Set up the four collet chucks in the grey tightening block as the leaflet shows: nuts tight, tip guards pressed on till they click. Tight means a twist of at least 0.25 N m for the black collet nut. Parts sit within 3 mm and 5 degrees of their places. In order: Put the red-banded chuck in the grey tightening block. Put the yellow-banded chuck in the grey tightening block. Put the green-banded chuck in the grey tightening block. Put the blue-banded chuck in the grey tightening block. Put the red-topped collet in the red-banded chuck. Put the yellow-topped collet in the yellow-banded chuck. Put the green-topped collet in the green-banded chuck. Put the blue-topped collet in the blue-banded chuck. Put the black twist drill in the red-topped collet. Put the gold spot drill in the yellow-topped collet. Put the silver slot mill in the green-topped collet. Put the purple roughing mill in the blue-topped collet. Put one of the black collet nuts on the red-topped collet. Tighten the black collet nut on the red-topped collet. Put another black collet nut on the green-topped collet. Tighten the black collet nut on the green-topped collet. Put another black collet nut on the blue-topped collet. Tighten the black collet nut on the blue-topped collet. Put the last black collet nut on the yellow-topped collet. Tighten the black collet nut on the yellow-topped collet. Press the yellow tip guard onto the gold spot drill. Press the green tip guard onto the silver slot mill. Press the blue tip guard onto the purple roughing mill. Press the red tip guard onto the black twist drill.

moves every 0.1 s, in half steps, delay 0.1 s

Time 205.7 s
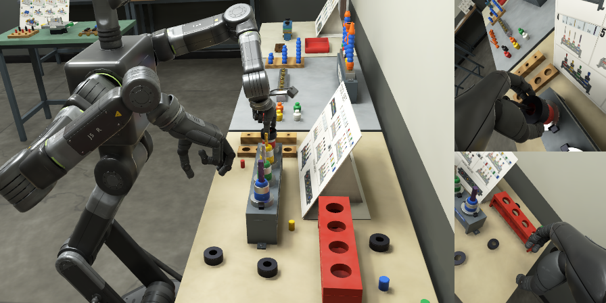C528 R482624468500600500598500521048t515515624i524578625m506579626r490541566l479539560e394616455 L523667601499600500472500404046t515485625i524424625m506424626r490460566l479461560e505590648

L499498504498574500500t501480496i499507499m500507497r500500497l501500497
L499498504498598500500t501470493i499512498m500512496e488472548
L499498504498610498500t501473493r500500497l501499497
L499498506500614498500t500473494i499511498m499512497r500500497l501500497e480474575
L501498506500614500500t500476495m499511498r500500497l500500498
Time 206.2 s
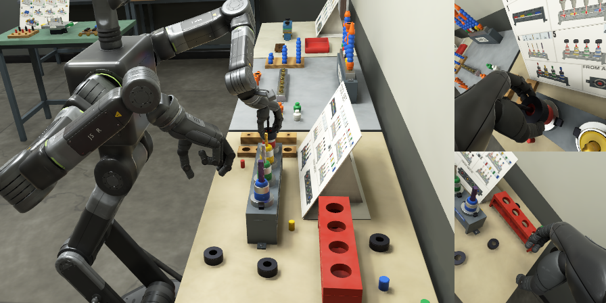C528 R482624468500600500598500521048t515515624i524578625m506579626r490541566l479539560e394616455 L523667600499600500417499445042t517483624i524426625m507425624r490460562l479461556e503585661

L501498504500614500500t499478495i499509498m500510498r500500497l500500498e470490595
L501498504500616500500t498481496i499507499m500508498r500499497l500500498
L501498504498614500500t498484497i499505499m500506498l500499498e458498594
L501498504498610500500t498486498m500505499r499499498l500499498
L499498504498602500500t497487498i500504499e465488553
